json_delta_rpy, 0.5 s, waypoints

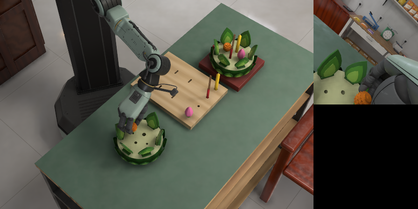R 667 55 102, 2 -16 -99, 55 -83 14, 28, tips 20 32 149, 31 78 150, 8 79 149, -14 51 67. Base. Camera 1549 -83 1480, -56 15 -81, 27 96 -1

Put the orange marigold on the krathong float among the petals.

{"arm": {"position": {"x": -0.9, "y": -1.4, "z": -5.3}, "rotation": {"roll": 0.9, "pitch": 0.1, "yaw": 0.0}, "grip": 0.11, "thumb": {"thumb_x": 2.1, "thumb_y": 15.4, "thumb_z": -3.5}, "index": {"index_x": -1.3, "index_y": -8.6, "index_z": -2.1}, "middle": {"middle_x": -0.1, "middle_y": -5.9, "middle_z": -1.7}, "ring": {"ring_x": 0.0, "ring_y": -0.8, "ring_z": 0.5}}}
